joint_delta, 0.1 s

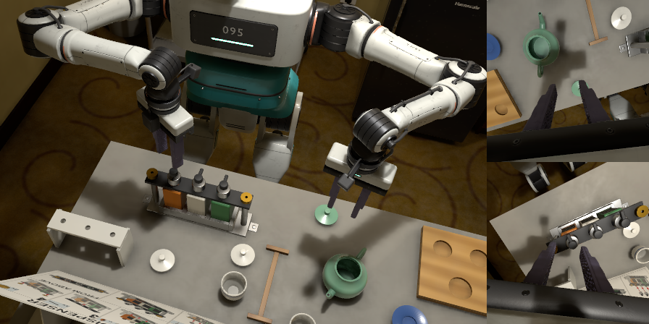R joints 104 26 -84 101 -76 99 112, 418 -77 210, 1 0 -100, 58 81 0, 46. L joints 102 62 -88 103 99 -101 -151, 440 320 182, 0 0 -100, -24 -97 0, 42. Torso joints 319. Base. Camera 1049 179 1110, -58 -8 -81, -21 98 5

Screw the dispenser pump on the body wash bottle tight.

R528549527553543530517500
